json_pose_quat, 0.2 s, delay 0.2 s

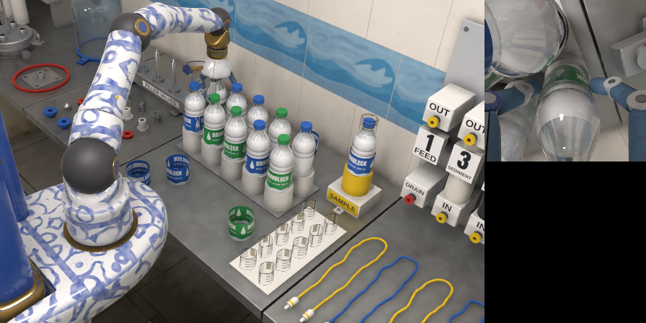R 609 238 138, -1 0 -100, 81 58 -1, 64, tips 0 -39 147, 35 20 147, -36 20 147. Base. Camera -342 -814 1027, 56 55 -62, 72 -69 4
{"arm": {"position": [0.609, 0.238, 0.138], "rotation": [0.006, -0.456, -0.890, 0.002], "gripper": 0.064, "thumb": [0.000, -0.039, 0.147], "index": [0.035, 0.020, 0.147], "middle": [-0.036, 0.020, 0.147]}, "base": [0.000, 0.000, 0.000]}

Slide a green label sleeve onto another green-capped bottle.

{"arm": {"position": [0.609, 0.238, 0.139], "rotation": [0.005, -0.456, -0.890, 0.001], "gripper": 0.062, "thumb": [0.000, -0.038, 0.147], "index": [0.034, 0.020, 0.147], "middle": [-0.035, 0.020, 0.147]}}
